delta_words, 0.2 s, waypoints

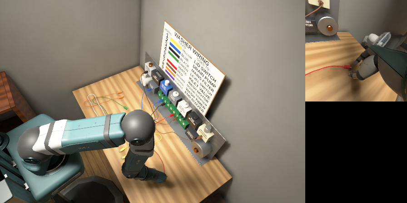R 105 1054 319, 15 94 32, 92 0 -40, 15, tips 15 25 125, 15 68 126, 7 43 74. Base. Camera 1134, 6 80 59, 100 -7 0

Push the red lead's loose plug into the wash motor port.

R right 11 down 8 away 4 tipnear 5 ccw 7 tipleft 1 close 1t500500500i500500500m500500499 B500500500
